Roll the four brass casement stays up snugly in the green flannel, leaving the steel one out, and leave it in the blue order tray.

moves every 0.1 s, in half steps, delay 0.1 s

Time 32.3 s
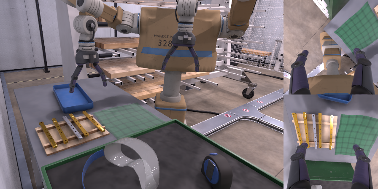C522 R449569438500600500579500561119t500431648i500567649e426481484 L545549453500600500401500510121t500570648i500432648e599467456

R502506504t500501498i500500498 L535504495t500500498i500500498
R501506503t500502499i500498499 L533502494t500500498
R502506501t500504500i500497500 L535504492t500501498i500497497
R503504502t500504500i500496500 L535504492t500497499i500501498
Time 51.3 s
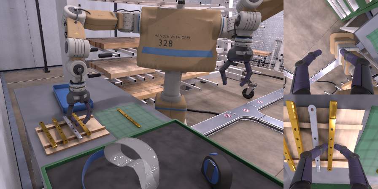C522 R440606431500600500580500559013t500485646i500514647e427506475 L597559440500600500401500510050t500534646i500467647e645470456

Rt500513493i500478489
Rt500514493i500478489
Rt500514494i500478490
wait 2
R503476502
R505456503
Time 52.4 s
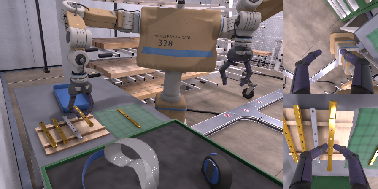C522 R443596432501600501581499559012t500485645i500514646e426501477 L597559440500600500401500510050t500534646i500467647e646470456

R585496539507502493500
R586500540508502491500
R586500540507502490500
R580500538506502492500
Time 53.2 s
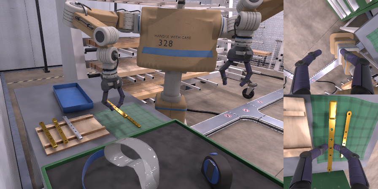C522 R475595447511599508582487556012t500485645i500514646e430502472 L597559440500600500401500510050t500534646i500467647e645470456

R502498504501500498500
R501498503
hold
hold
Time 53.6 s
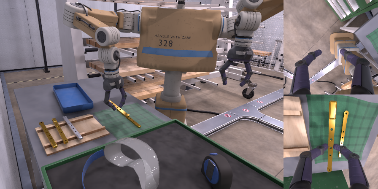C522 R476595448512599509581485556012t500485645i500514646e430502472 L597559440500600500401500510050t500534646i500467647e645470456

R513510509502500497500
R525524517505500493500
R533534523506500492500
R535540524507502490500
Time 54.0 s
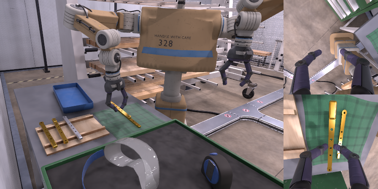C522 R479598449514598511581482556012t500485645i500514646e431505471 L597559440500600500401500510050t500534646i500467647e645470456

R525536517504502491500
R512530511
R504524505
R502520504t500511496i500484494
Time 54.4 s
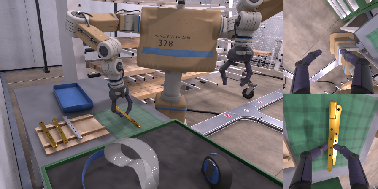C522 R484606453520597514580476554012t500485645i500514646e432511470 L597559440500600500401500510050t500534646i500467647e646470456

R501510503t500504499i500494498
Rt500499500i500501501
Rt500498499i500503500
Rt500499499
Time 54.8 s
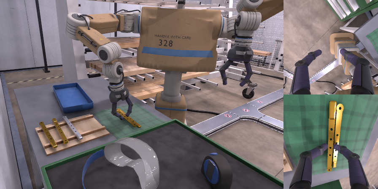C522 R484609453520597514580476554014t500484646i500514646e432513470 L597559440500600500401500510050t500534646i500467647e645470456

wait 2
Rt500501500i500501501
hold
Ri500502502
hold
R501496503
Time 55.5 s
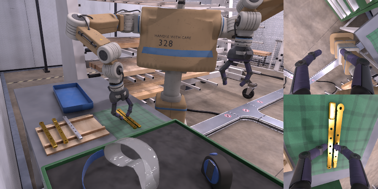C522 R484609453520597514580476554015t500484645i500515645e432513470 L597559440500600500401500510050t500534646i500467647e645470456

R501480503
R502458501498500503500t500498500i500505501
R496434499494500508500t500497500
R485422494493500514500t500496501e506442499
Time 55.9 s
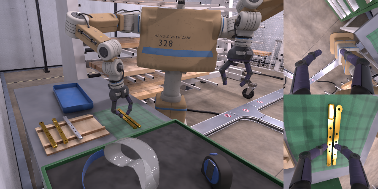C522 R484603453518598512581478555019t500483645i500518647e431508471 L597559440500600500401500510050t500534646i500467647e645470456

R458436480493500514500
R433458466495498511500
R419474459495498507500
R413480457497500505500
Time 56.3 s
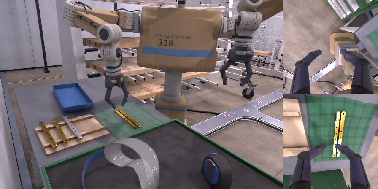C522 R473591447510599507582488556024t500480646i500521647e428500475 L597559440500600500401500510050t500534646i500467647e645470456

R413482457497500505500
R416482457495500507500
R417482458497500508500
R417482458495500507500
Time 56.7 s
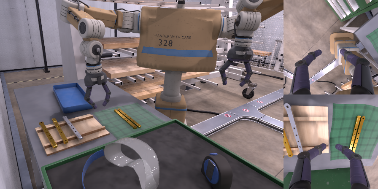C522 R456589438508600505582491556024t500480646i500521647e426498477 L597559440500600500401500510050t500534646i500467647e645470456

R417482458495500507500
R416484459495500507500e519488484
R417482458495500507500
R419482459495500507500
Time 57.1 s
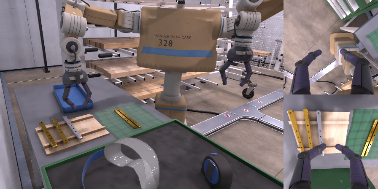C522 R438585428504600503582495556024t500480646i500521647e427496476 L597559440500600500401500510050t500534646i500467647e646470456

R430484461495500507500
R444486469497500508500
R470490484
R494496498
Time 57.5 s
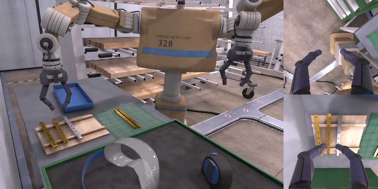C522 R421582419501600501583499556024t500480646i500521647e435497469 L597559440500600500401500510050t500534646i500467647e646470456

hold
hold
hold
hold
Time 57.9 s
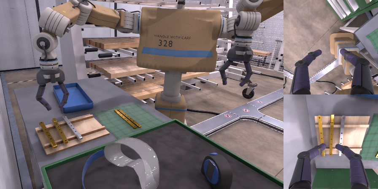C522 R420582419500600501583500556024t500480646i500521647e435497469 L597559440500600500401500510050t500534646i500467647e646470456

hold
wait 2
R506518502
R510544500i500499500
R511562498498498499500
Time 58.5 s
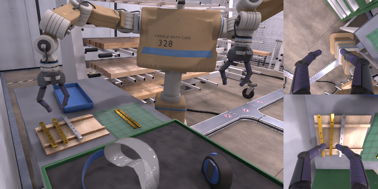C522 R421587418500600501583500556024t500480646i500521647e435500468 L597559440500600500401500510050t500534646i500467647e646470456

R511570498
R507562500
R504550501
R503538502
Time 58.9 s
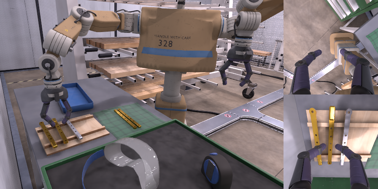C522 R422602417500600501582499557024t500479646i500520647e437509466 L597559440500600500401500510050t500534646i500467647e646470456

R503530502499500502500
R502514504
R502502504
R502496504
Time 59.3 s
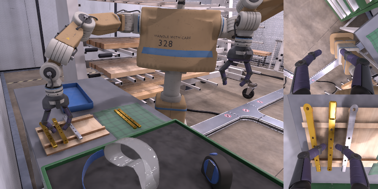C522 R423606417500600500582500557024t500479646i500520647e438513466 L597559440500600500401500510050t500534646i500467647e646470456

Rt500505500i500494500
hold
Rt500505500i500494500
Rt500505500
Rt500503499i500494498
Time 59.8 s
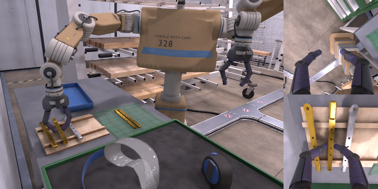C522 R423606417500600500582500557014t500485647i500515647e438512466 L597559440500600500401500510050t500534646i500467647e646470456

Rt500509496i500485493
Rt500514493i500477489
Rt500515493i500477489
Ri500477489
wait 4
R502494504
